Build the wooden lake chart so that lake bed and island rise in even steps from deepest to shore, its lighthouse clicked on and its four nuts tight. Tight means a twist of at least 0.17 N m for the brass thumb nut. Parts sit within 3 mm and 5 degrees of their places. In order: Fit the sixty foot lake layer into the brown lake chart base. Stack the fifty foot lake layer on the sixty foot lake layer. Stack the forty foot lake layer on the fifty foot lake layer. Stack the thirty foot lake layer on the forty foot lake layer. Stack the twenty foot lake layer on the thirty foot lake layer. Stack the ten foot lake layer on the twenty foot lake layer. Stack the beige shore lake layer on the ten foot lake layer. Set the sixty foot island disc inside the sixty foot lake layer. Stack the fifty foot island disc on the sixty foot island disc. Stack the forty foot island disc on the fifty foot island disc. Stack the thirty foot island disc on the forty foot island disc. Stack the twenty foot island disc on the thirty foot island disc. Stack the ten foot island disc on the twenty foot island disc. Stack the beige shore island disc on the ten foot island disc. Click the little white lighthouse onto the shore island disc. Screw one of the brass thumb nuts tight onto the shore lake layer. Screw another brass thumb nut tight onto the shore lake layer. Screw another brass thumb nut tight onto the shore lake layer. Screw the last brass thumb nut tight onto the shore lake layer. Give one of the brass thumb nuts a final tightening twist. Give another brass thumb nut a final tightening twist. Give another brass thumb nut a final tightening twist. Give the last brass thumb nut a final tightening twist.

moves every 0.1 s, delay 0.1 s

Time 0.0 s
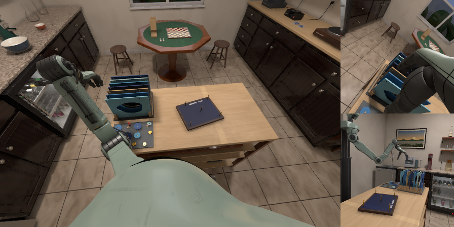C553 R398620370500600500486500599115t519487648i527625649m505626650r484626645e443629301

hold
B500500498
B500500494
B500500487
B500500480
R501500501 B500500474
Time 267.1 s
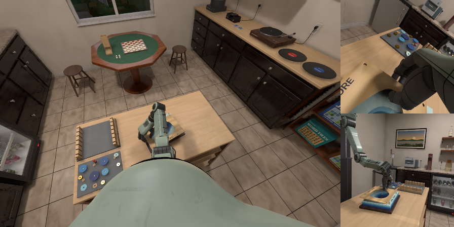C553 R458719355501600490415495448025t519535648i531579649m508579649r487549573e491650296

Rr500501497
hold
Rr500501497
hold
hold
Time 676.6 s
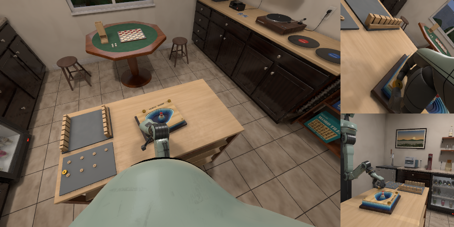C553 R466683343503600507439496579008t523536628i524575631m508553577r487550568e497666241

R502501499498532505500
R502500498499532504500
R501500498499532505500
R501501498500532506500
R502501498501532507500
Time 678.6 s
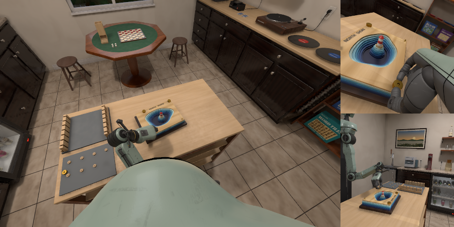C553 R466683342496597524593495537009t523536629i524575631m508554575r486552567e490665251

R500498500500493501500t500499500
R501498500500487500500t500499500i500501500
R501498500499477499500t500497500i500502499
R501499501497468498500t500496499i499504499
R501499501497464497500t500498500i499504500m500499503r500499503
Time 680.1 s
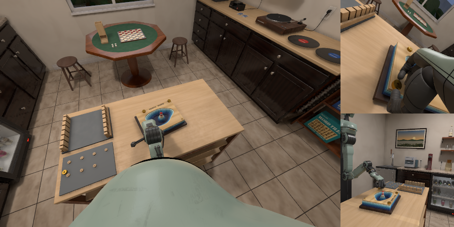C553 R466682342499600504464496593016t522532628i523581631m508552589r487548579e498666239

R499500500505467493500
R499500500507466493500
R499500500508466493500
R500500500509466494500
R500500500510465495500
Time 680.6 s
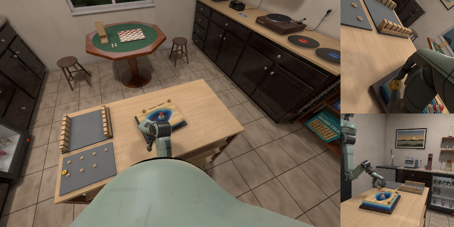C553 R466682343506598518415495552016t522532628i523581631m508552589r487548580e497666244

R500500500510464496500
R500501500509463498500
R500502500507462500500
R500503500504463500500
R500503500501471500500
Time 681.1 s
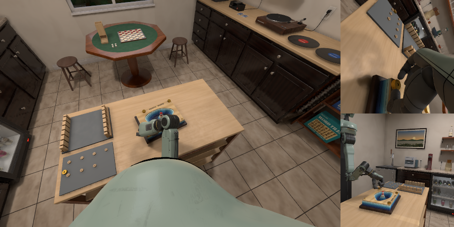C553 R465682343490593535401496484016t522532628i523581631m508552589r487548580e497665254

R500502500500481500500
R499501500499490500500
hold
hold
hold
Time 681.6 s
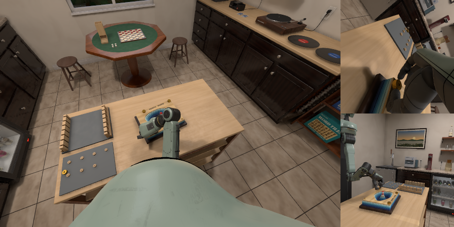C553 R464683343481593531409495460016t522532628i523581631m508552589r487548580e498664264

R501500500500501499500t500503501i500497500
Rt500505500i501495500
R500500500500501500500i501495500
Ri501495500
R500500500500501500500t500499499i500498499
R500500500500502500500t500502499i500496498m500500498r500500498
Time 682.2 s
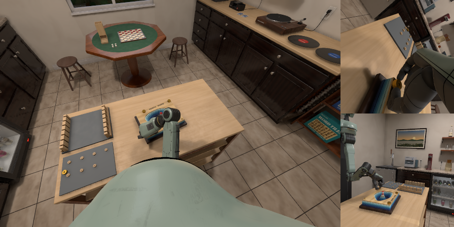C553 R464683343482593532408496461010t522536629i524577631m508552589r487548580e498664263

R500501500500506500500t501505497i501493496m500499496r500500496
R501500500500512500500t501506498
R501500500499523500500t501506498i501494498m500500496r500500496
R501500500497533499500t501504499m500500496r500500497
R501500500495538500500t501505498m500500496r500500497
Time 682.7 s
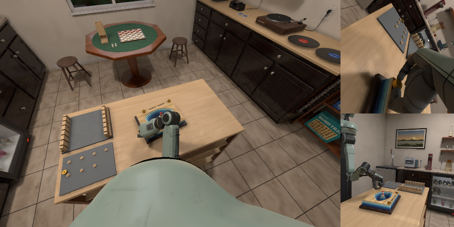C553 R465683343489594534402496481008t522536628i524575630m508552585r487548575e497665257

R501500500492538501500t500505498i501493497m500500496r500501497
R501500500490537503500m500500496r500501497
R501500500490536504500m500500496r500501497
R502500500491535506500t501507498i501492497m500501497r500501497
R502500499491535507500
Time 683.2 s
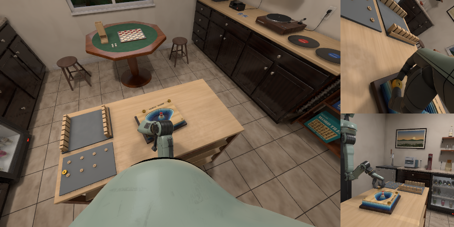C553 R466683343506598519413496549007t522537628i524575630m508552579r487549570e497666245

R502500499493534507500m500502498r500501498
R502501499495534507500
R501501499497534506500
R501501499498533505500
R501501499499532505500
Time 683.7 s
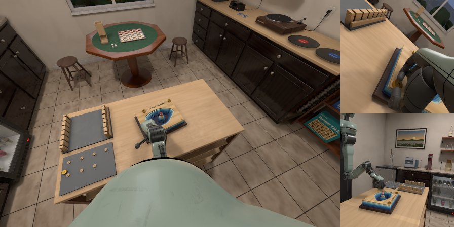C553 R466683342500600504461496592008t522537629i524575631m508554576r487551568e498666239

R501501499500532505500
R501501498500532506500
R501501498501532507500
R501501498502532507500
R500501498502532507500
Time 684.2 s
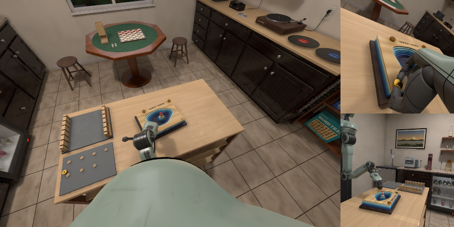C553 R466684342491599507522495597008t523537629i524575631m508554576r487551567e500666236

R500501498503533506500
R500501498503534505500
R499501499503535504500
R499501499503536503500
R499500500502529502500
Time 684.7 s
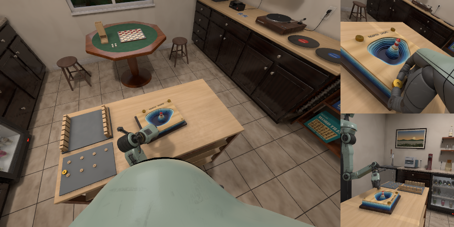C553 R466684342489597520577495564008t523537629i524574630m508554576r487551567e496666243

R499500500500520501500
R500500500500510500500
hold
hold
R500499501t500506497i501493497r500501500
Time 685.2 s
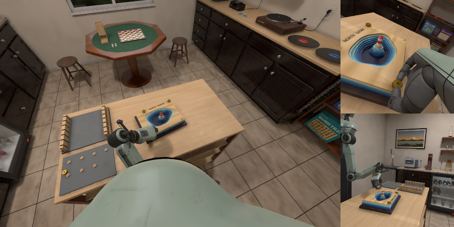C553 R466684342495597525593495536008t522537629i524574631m508554576r487551567e490665251

R500499501500499500500t500502499i500497499
R500498501t501500500i500501500r500499500
R500498500500498500500t501500500r500499500
R500498500500493500500t500499500i500501500
R500498501499487500500
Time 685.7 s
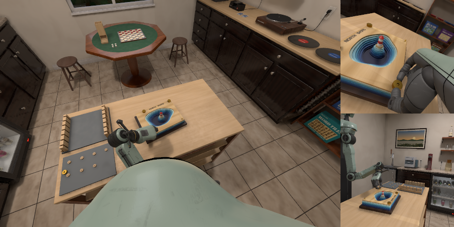C553 R466683342495597525592495538010t522535629i523576631m508554576r487550567e491665251

R501498501498477499500t500497500i500502499
R501499500497468498500t500495499i499505499
R501499500497464497500t500496500m500500501r500500501
R501499501497464496500t500499500m500499506r500499506
R501500501497466495500m500498509r500497507
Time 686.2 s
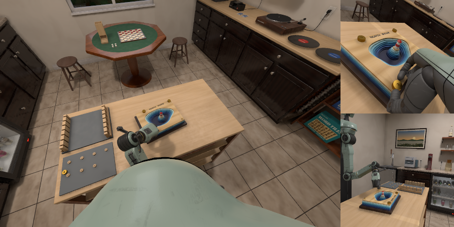C553 R466682342488598516565496576017t522531629i523580630m508554576r487550568e497666242

R500500501497467494500m500498509r500498508
R500500501498468493500m500500507r500499506
R500499501499468493500m499501505r500501505
R500500500500469494500
R500500501501469495500
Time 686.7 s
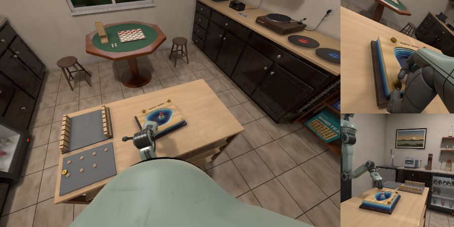C553 R466682342495600504506496600016t522531629i523581630m508552588r487548578e499666238

R500500501501468496500m500500501
R500500501502468496500
R500500501503467494500
R499499500504467493500
R499500500506466493500
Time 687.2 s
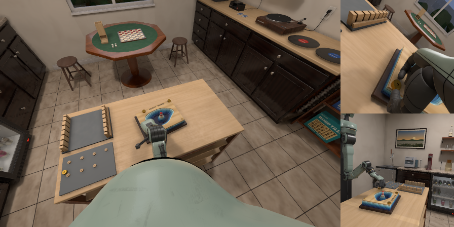C553 R466682343502600506447495585016t522531629i523581630m508553589r487549580e497666241

R499500500508466493500
R500500500509466494500
R500500500510465495500
R500500500510464496500
R500501499509463498500
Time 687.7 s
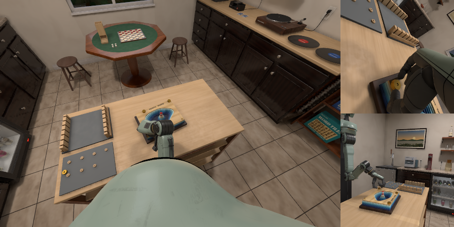C553 R466682343504597525406495534016t522531629i523581630m508553589r487549580e497666247

R500502500507462500500
R500503500505463500500
R500503501502471500500
R500502501499481500500
R499501500499490500500
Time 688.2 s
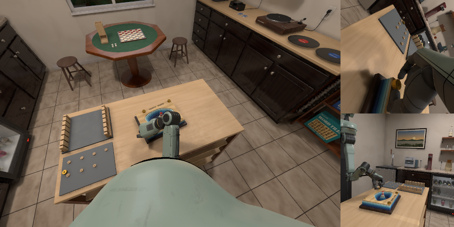C553 R465683343485593534405496468016t522531629i523581630m508553589r487549580e498664260

hold
hold
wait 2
Rt500501500i500499500
R500501500500501500500t500505500i500495500
hold
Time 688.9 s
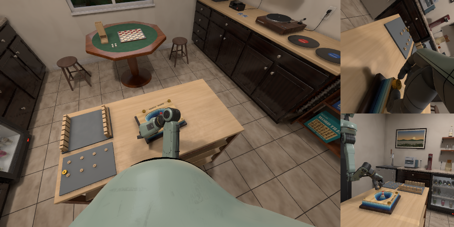C553 R464683343482593532408496460016t522532629i523581630m508553590r487549580e498664263

R500500500500501500500i501495500
R500500500t501499500i501495500
R500501500500502500500i500498499
R500501500500506500500t501502499i501496498m500500497r500500497
R501501500500512500500t501506498i501494497m500500496
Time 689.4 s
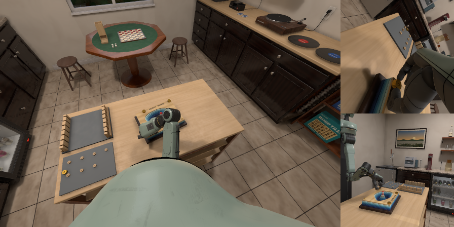C553 R464683343482593533408496462011t522534629i524576631m508553590r487549580e498664263

R501501500498523499500i501494497r500500496
R501500500497533499500t501507498i501492498m500500496r500500497
R501500500495537500500m500500496r500500497
R501500500492538501500r500500497
R501501500490538503500m500500496r500500497
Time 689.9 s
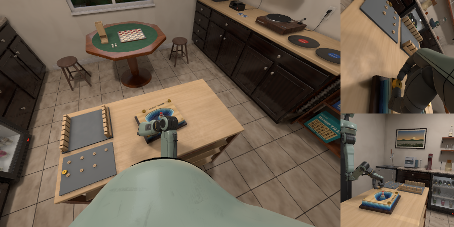C553 R465683344499595532400496509008t522536628i524575630m508553583r487549574e497666251

R502501500490536504500r500501497
R502501500491535506500m500500496r500501497
R502501500491535507500
R502501499493535507500t501507497i501491496m500501497r500501497
R501501499495534507500
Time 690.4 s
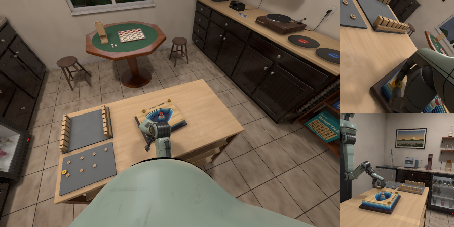C553 R466683343505599510429496570007t522537628i524574631m508553578r487550570e497666243

R501501498497533506500r500501498
R501500498498533505500
R500500498499533505500
R500500498500532505500
R500500498500532506500
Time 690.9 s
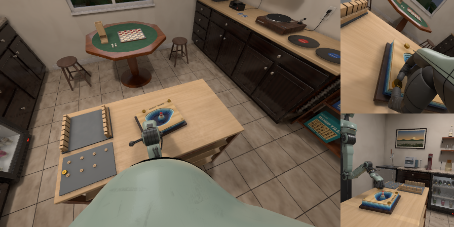C553 R466684342497600504485496599008t522537628i524574631m508554576r487551567e499666237

R500501498501532507500
R500501498502532507500
R500500498502532507500
R499500498503534506500
R499501498504535505500
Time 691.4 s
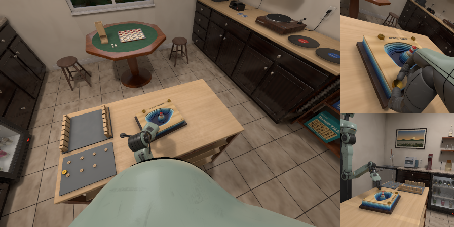C553 R466684342488599511545496589008t522537628i524574631m508554576r487551567e499666238

R498500499503535503500
R498500499502536502500
R498500500502529501500
R499500500501519500500
R500500501500510500500t501508497
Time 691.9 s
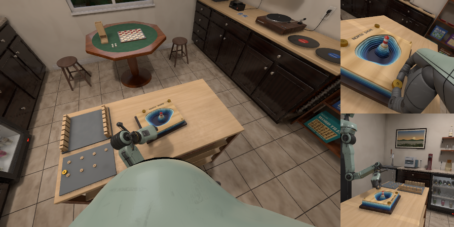C553 R466684342493597524589495544008t522537628i524574631m508554576r487551567e492666248

hold
R500500501
R500500501499500500500
hold
hold
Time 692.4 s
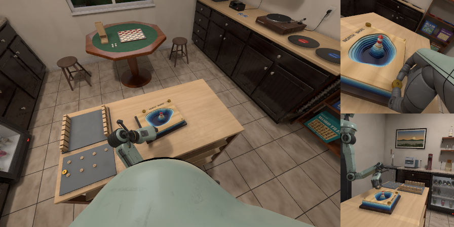C553 R466684342496597525593495536008t522537628i524574631m508554576r487551567e490665251

R500500501500499500500t501506498i501493497
R500499501500498500500t500502499i500497499
R500498501t500499500i500501500
R500498501500498500500
R500498501500494500500
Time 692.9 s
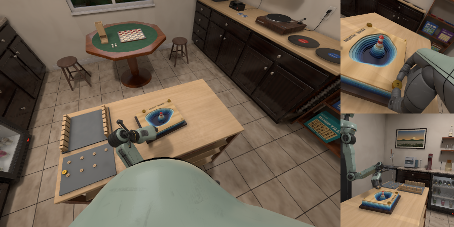C553 R466683342495597524593495538010t522535629i523575631m508554576r487551567e490665251

R500498501499488500500t501499499i500501499
R501499500498477499500t501497500i500503500
R501499500497467498500t500494502i499506500m500499503r500499503
R501499500497464497500t500497500m500500507r500499506
R501499501497465496500m500500507r500499508
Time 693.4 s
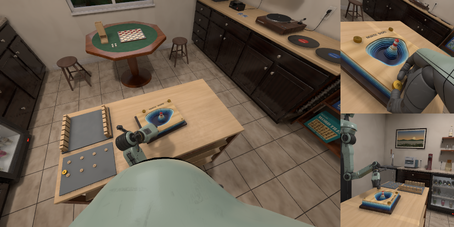C553 R466683342489598517570496571016t522531630i523580631m508553578r487550569e496666244

R501500501497466495500t500501499m500500507r500499507
R500500501497467494500m500499506r500499506
R500500501498468493500m500499505r500499504
R500500501499468493500
R500500501500468494500
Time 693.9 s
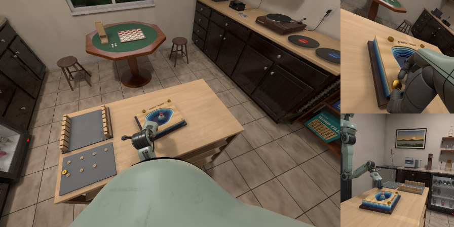C553 R466683342494600505513496599017t522531629i523582631m508552588r487549579e499666238

R500500501501469495500m500500501
R500500500501469496500
R500500500501468495500
R500499501503467494500
R499499501504466494500
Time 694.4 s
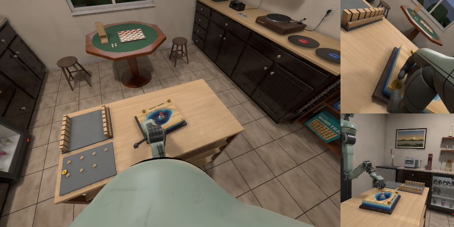C553 R466682343501600505453496588017t522531629i523582631m508552589r487549579e497666239

R499500500506466493500
R500500500508466493500
R500500500509466494500
R500500500510466495500
R499501500510464496500
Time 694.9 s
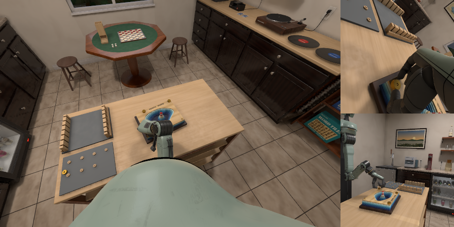C553 R466682343505597523409496541017t522531629i523582631m508552589r487549579e497666246

R500501500509463498500
R500501500507462500500
R500503500504463500500
R500503500502471500500
R500502500500480500500
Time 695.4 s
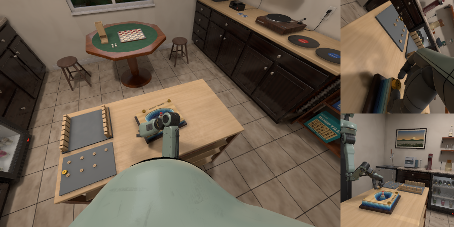C553 R465683344486593535404496472017t522531629i523582631m508552589r487549579e497665257

R500501500499490500500
hold
hold
Rt500501500i500498499
R499501500500501500500t500505500i501495499
Ri501495500
